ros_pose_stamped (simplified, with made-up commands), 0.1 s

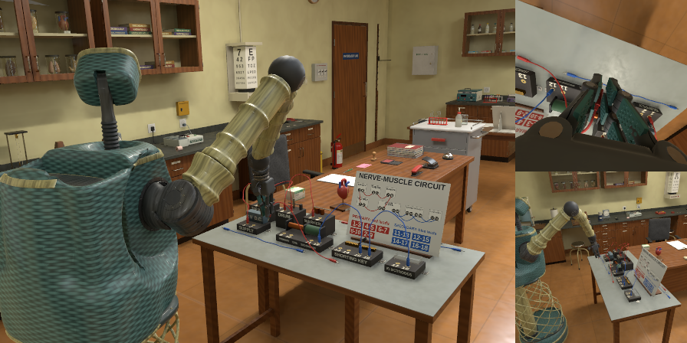R 723 -161 198, 18 -4 -98, 22 98 0, 10. Base. Camera -906 -936 817, 87 43 -24, 44 -90 -4
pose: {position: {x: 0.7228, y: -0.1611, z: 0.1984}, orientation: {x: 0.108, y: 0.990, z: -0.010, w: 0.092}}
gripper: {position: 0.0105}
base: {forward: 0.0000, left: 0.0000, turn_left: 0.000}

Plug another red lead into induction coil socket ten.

pose: {position: {x: 0.7661, y: -0.1687, z: 0.1698}, orientation: {x: 0.122, y: 0.978, z: -0.020, w: 0.170}}
gripper: {position: 0.0000}
base: {forward: -0.0001, left: 0.0000, turn_left: 0.000}
